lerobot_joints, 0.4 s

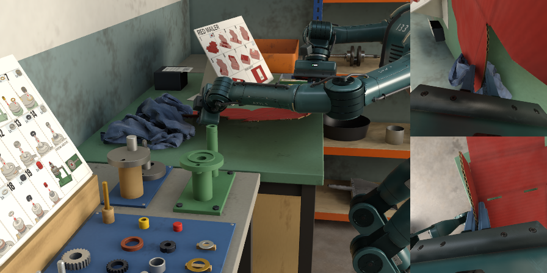R joints 86 -6 -79 91 -99 76 13, 354 209 118, 5 45 -89, 99 -11 0, 3. L joints 75 45 -76 63 123 -49 13, 666 223 74, 46 -69 -56, -2 62 -78, 16. Torso joints 286. Base. Camera 310 1572 523, 23 -91 -34, -97 -24 -3
{"right_j1.pos": 86.1, "right_j2.pos": -5.7, "right_j3.pos": -78.6, "right_j4.pos": 91.3, "right_j5.pos": -99.4, "right_j6.pos": 75.6, "right_j7.pos": 12.7, "right_grip.pos": 2, "left_j1.pos": 74.8, "left_j2.pos": 44.8, "left_j3.pos": -75.8, "left_j4.pos": 62.8, "left_j5.pos": 123.0, "left_j6.pos": -48.5, "left_j7.pos": 13.4, "left_grip.pos": 14, "t1.pos": 285.9, "forward.pos": 0.0, "left.pos": 0.0, "turn_left.pos": 0.0}

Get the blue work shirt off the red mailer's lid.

{"right_j1.pos": 86.0, "right_j2.pos": -5.8, "right_j3.pos": -78.5, "right_j4.pos": 90.9, "right_j5.pos": -98.9, "right_j6.pos": 75.6, "right_j7.pos": 11.3, "right_grip.pos": 0, "left_j1.pos": 74.9, "left_j2.pos": 44.8, "left_j3.pos": -75.8, "left_j4.pos": 62.9, "left_j5.pos": 123.0, "left_j6.pos": -48.6, "left_j7.pos": 13.6, "left_grip.pos": 0, "t1.pos": 285.9, "forward.pos": 0.0, "left.pos": 0.0, "turn_left.pos": 0.0}
